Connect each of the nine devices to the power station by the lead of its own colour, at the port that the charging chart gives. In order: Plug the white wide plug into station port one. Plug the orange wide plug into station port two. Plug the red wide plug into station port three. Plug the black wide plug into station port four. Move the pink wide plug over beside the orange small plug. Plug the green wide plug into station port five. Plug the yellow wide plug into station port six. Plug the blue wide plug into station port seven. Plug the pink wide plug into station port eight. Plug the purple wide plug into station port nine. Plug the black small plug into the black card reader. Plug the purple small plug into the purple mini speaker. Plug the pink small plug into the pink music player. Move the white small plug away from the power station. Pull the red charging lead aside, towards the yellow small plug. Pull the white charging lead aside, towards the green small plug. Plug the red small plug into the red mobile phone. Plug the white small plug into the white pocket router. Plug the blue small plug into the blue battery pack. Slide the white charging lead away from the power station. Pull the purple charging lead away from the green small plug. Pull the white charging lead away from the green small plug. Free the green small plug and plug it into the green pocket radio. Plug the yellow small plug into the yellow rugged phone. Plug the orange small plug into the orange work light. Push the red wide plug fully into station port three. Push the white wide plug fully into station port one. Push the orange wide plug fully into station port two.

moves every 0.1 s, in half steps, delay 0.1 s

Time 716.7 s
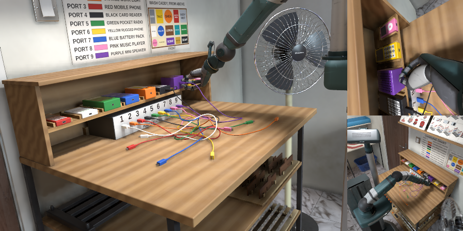C515 R506548575405515526527583549000t516544621i522552623m501556625e600464501

hold
hold
R486502507505496497500
R484502508507492496500
R484502508500502502500
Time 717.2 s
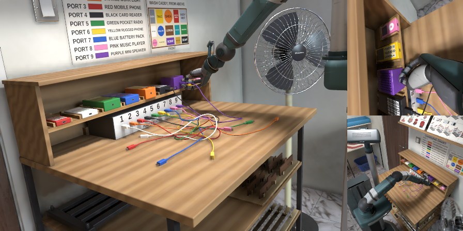C515 R506548576404517524527581552000t516544621i523552623m501555625e600464501

R482504508489510510500
hold
R483500510502500500500
R483500510
hold
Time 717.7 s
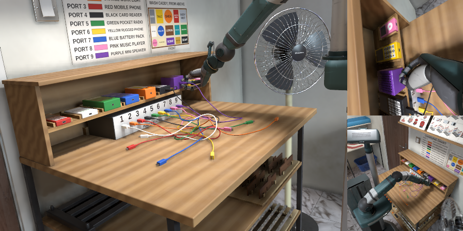C515 R505549576405515526527583549000t516544621i522552623m501555625e600464501

R484502508
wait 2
R491500504
R498500501t502520491i499492497m504486494
R498502501t500507497i500497499m502495498
R496500501t500499500i500501500m499501500
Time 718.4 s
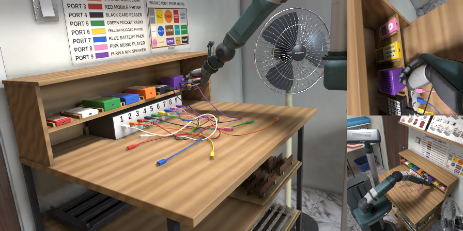C515 R506549575405515526527583549000t518543622i523552623m503556625e600464501

Rt499497500i500503500m498502500
Rt499496500i500505500m499505500
Rt498490501i500507501m501507499
Rt498488502i500507502m503507500
Rt498491502i500506502m503503500
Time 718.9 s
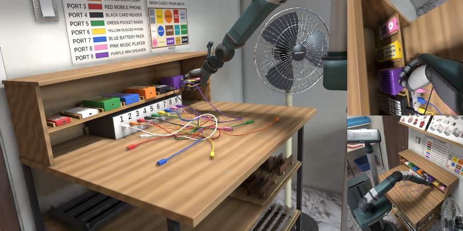C515 R505549576405515526526583549006t517538622i523557623m502561625e600464501

R502500499i500504501m503501500
R509498498t500499501i501504501m502500500
R518498494
R529492490500502500500m501500500
R538486488
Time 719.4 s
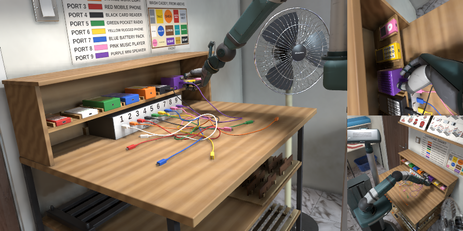C515 R507549575405515526526583549020t515529624i524564626m506564625e601462501

R544478490500504500500
R547470492500504500500
R540470495
R528476496500502500500
R513488499
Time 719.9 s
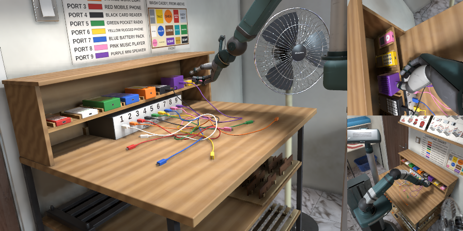C515 R518543573405515529528583548020t515529624i524564626m506564625e607452499

R504496501
hold
hold
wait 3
R495508497496502499500t500498500i500502500m500502500
R487516495492502500500
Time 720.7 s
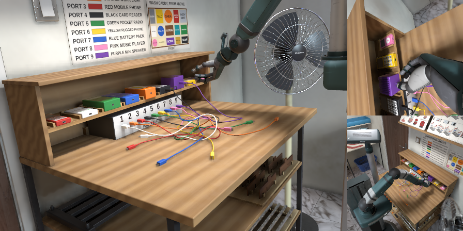C515 R519541573406515530528583548020t515529624i524564626m506564625e607451498

R479526495490504500500
R473532494488504499500
R470530497488504499500
R469522499492502500500
R470514505
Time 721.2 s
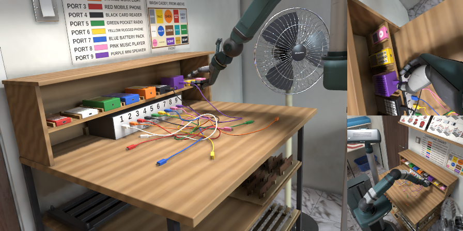C515 R513548572407518531530587538024t515528624i524566626m506566625e603458499

R471508508
R476504507
R483500504500500500500
R491500502
R498500501500500500500
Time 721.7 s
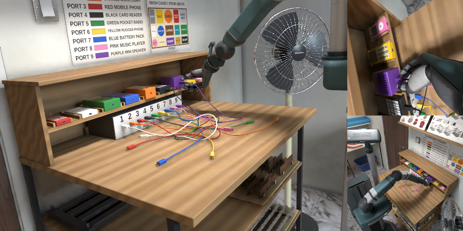C515 R507550574406518530529588538024t515527624i524566626m506566625e600462500

hold
Rt500506500i500494500m500495500
hold
Ri500494500m500495500
Rt500505500i500493500m500495500
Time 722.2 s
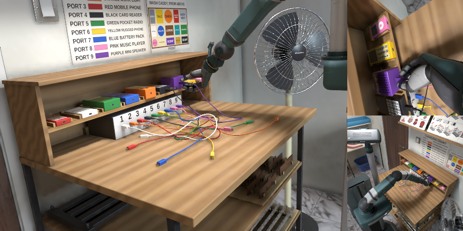C515 R506550574406518530529588538014t515532625i524561626m506562625e600462500

Rt500505500i500494500m500495500
Rt500500499i500493500m500495500
Rt500499500i499499499m500495500
Rm500495500
Rt500504499i499496498m500499499
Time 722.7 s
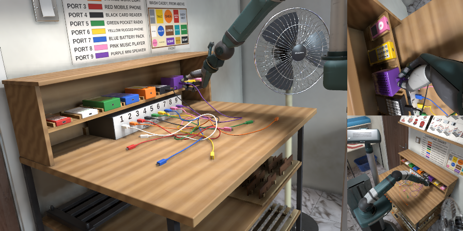C515 R507550574406518530529588538007t515533625i524555626m506556626e600462500

Rt501510497i499493498m500498498
Rt501514496i499491498m500496497
Rt501513496
Rm499495497
Rm499494497
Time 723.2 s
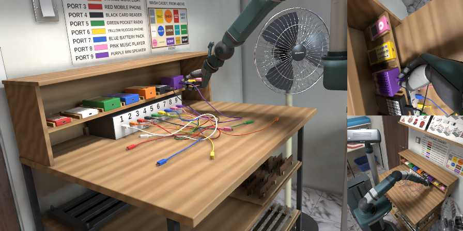C515 R506550574406518530529588538002t515536624i524552625m506555625e600462500

Rt501512496i498494498
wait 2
R500498500
R498496500
hold
R498496500
Rt501514495i498493497
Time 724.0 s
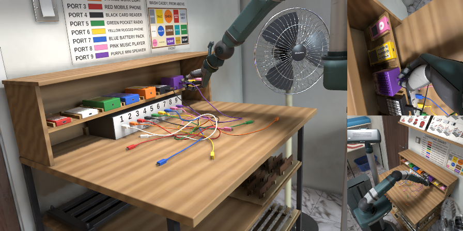C515 R506550574406518530529588537002t515536624i524552625m506555625e600462500

Rt501513496
Rt502514495i498492497m500493497
Rt503521492i497489496m499490495
R497498503t504530486i496485493m499485492
R494498507i495485492
R492498508t504530486i495486493m499484492
